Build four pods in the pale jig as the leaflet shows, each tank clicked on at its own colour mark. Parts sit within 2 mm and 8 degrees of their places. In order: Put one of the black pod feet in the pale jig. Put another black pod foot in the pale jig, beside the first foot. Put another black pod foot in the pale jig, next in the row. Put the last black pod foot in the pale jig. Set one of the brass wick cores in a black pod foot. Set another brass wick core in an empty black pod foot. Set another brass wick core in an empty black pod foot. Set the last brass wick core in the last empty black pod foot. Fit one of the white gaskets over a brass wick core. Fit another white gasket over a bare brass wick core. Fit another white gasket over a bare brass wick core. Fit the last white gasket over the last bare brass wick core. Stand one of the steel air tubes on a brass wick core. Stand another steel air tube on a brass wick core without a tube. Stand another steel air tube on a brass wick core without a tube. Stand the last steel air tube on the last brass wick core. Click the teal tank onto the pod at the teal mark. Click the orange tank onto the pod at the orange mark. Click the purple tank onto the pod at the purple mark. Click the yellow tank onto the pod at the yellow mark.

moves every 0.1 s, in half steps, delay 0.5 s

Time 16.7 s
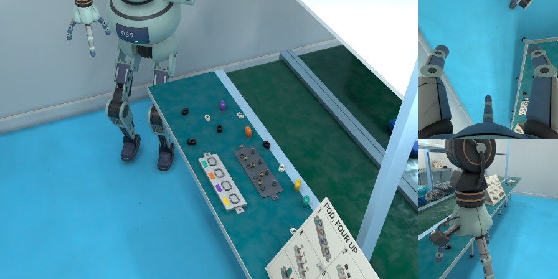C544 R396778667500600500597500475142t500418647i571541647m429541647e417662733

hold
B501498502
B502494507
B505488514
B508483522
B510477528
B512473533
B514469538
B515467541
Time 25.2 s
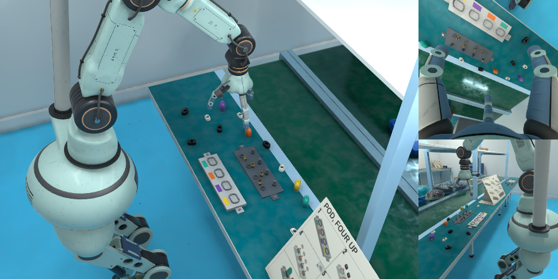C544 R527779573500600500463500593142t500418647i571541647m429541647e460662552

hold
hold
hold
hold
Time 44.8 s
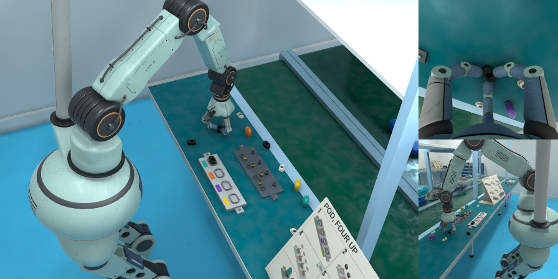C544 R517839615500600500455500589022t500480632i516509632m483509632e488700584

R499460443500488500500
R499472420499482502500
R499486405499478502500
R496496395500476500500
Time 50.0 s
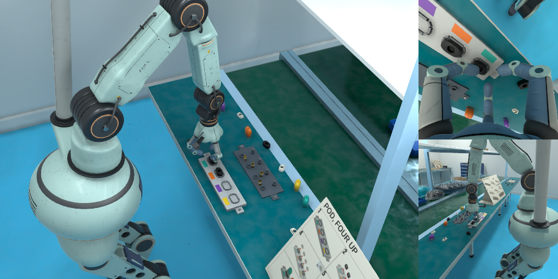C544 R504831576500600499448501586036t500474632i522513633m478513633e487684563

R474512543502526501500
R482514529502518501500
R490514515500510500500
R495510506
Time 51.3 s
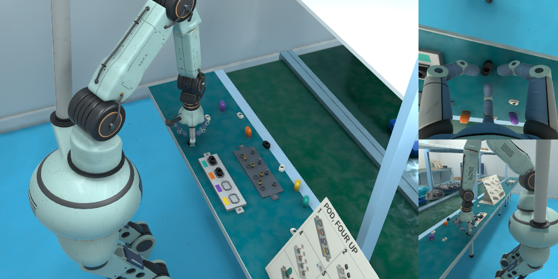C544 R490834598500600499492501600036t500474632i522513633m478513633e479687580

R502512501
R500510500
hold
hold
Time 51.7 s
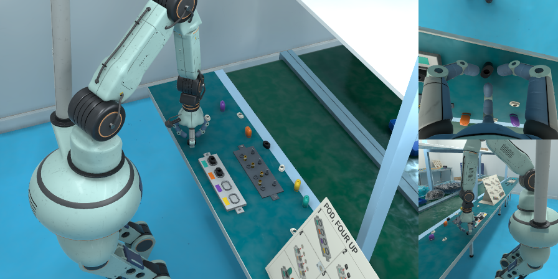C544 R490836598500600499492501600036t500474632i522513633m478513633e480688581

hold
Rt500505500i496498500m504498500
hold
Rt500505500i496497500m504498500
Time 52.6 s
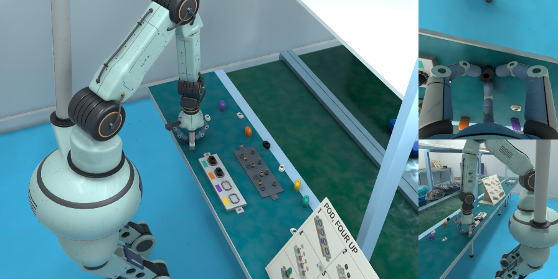C544 R490839598500600499492501600028t500478632i519511633m481511633e481691582

hold
Ri498499499
Ri499499499m502499499
Rt500502499
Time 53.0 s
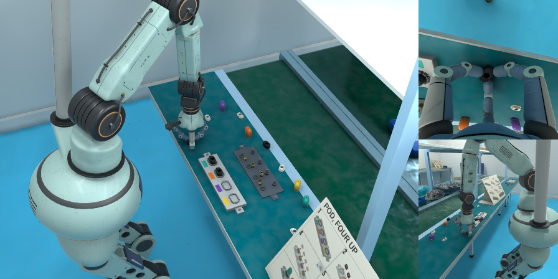C544 R490839598500600499492501600022t500481633i516509633m483510633e481691582

Ri500498499
R500494500
R501484498
R504472495500502500500
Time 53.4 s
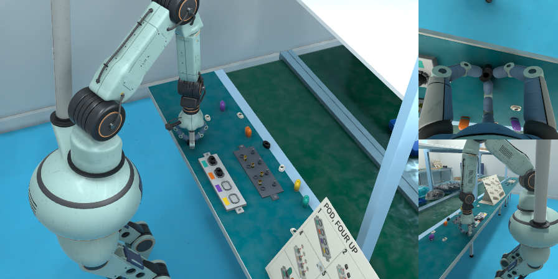C544 R490839598500600499492501600022t500480632i515509632m484509633e481691582

R506460489502506501500
R510458480500514500500
R519466466500524500500
R527478455500532500500m501498499
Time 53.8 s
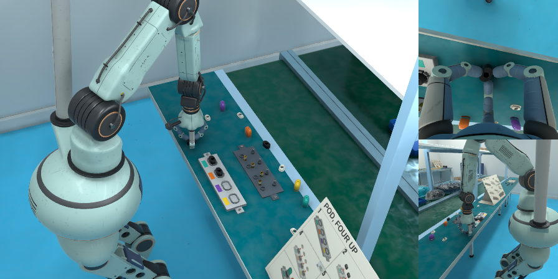C544 R490838598500600499492501600022t500480632i516509632m484510633e481690582

R531492448500536500500
R532498446500538500500
R533500445500538500500
R533500445498538499500
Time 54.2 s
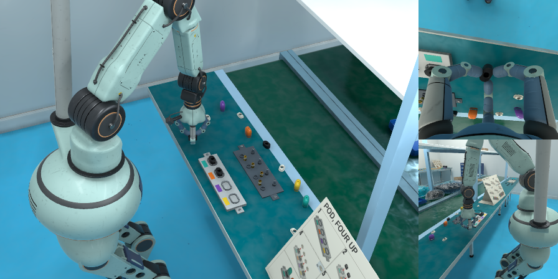C544 R492830595500600500500500600022t500480632i516508632m484510633e478684576

R533500442498538499500
R535500443500538500500
R535500443500540500500
R535500443500540500500
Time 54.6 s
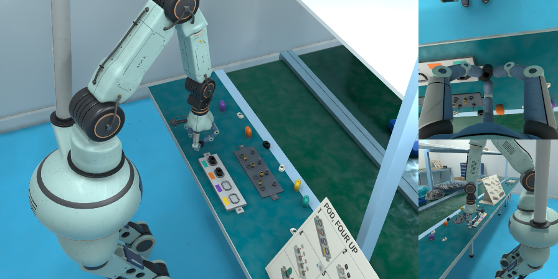C544 R499828583500600500527500596022t500480632i516508632m484509633e481681568

R532498444500538500500
R532500444497538500500
R533500445497538500500
R533502445500538500500
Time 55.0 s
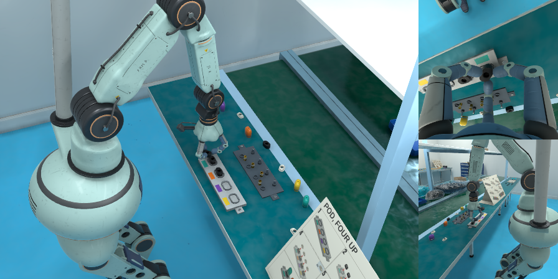C544 R506828571500600501554500584022t500480632i516508632m484509633e486681561

R532502444500538500500
R527508450498534499500
R524516460498528499500
R517520472498518499500
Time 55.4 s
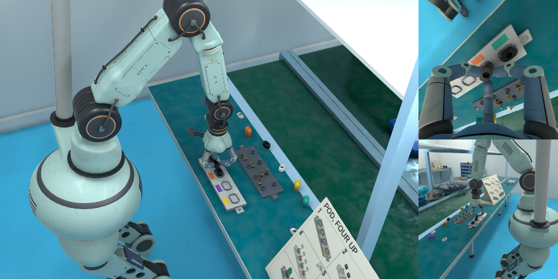C544 R513828559499600500576500565022t500480632i516508632m484509633e489681553

R510518485500510500500
R504512495
hold
R498502499498500499500
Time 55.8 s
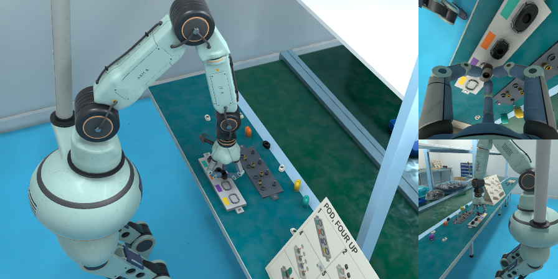C544 R519829548500600500590500543022t500480632i516508632m484509633e493682546

hold
R500500500
hold
R500500500500502500500
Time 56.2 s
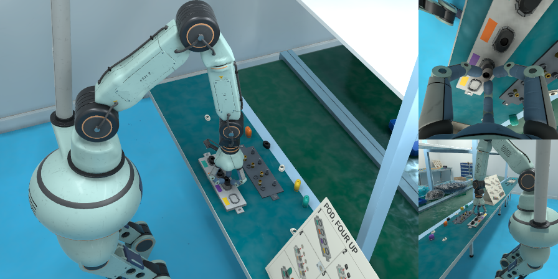C544 R521832545500600500593500537022t500480632i516508632m484509633e497686544

R501502498500504500500
R501506498500504500500
R501508498500504500500
R501510498500504500500
R500512500
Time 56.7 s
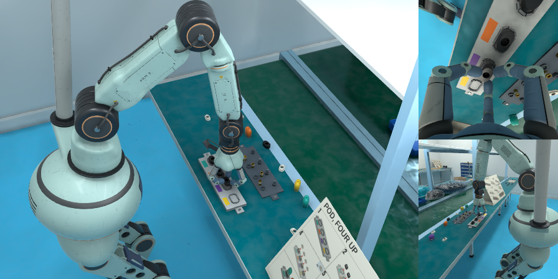C544 R521832545500600500593500536022t500480632i516508632m484509633e497686544

R500512500
R500508500
R500504500
hold
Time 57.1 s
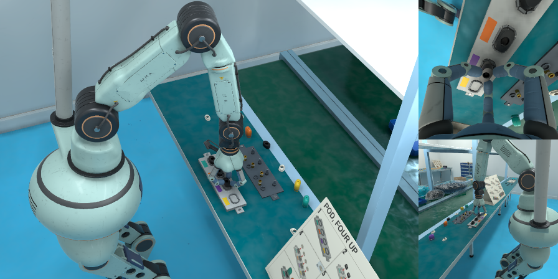C544 R521833544500600500594500534022t500480632i516508632m484509633e498687544

R500502500
hold
hold
Rt500501499i499500500m500499499
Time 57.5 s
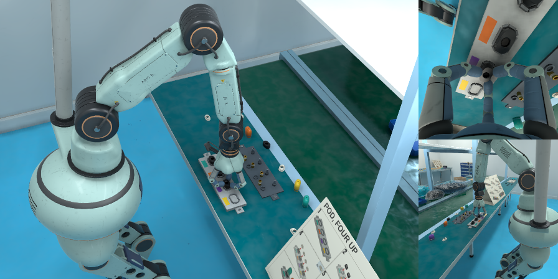C544 R521835544500600500594500533022t500480632i517508632m484509632e499688544

Rt500500501i500499500m501500500
Rt500498500i502501500m498501500
Rt500495500i504502500m496502500
Rt500494500i506504500m493503500
Rt500496500m495503500
Rt500499500
hold
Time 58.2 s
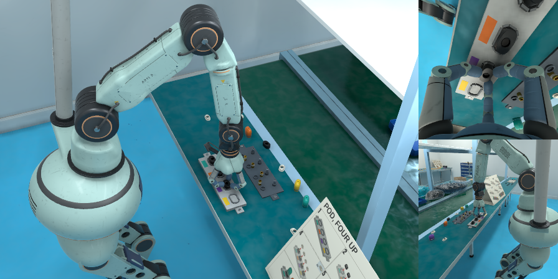C544 R521836544500600500594500533022t500479632i516509632m484510633e499689544

R500496500
R500488500
R500482500
R502478501
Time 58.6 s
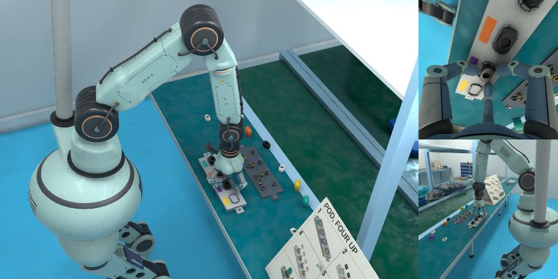C544 R521836544500600500594500533035t500474632i522512632m478513633e499689544

R507482508500504500500
R514490518500508500500
R526496535500516500500
R536500554500524500500
R546500567500530500500
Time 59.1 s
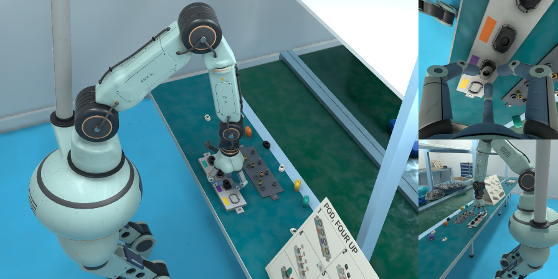C544 R521834544500600500594500533036t500474632i523513632m478513633e498687544

R553500575502534501500
R556500577502536501500
R555500579501536498500
R557500580501534498500
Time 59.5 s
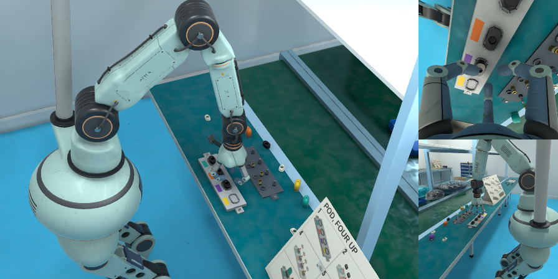C544 R525831549500600500596500526036t500474632i523513632m478513633e496686546

R557500580501536498500
R555500579500536500500
R555502576500534500500
R548506566501530498500
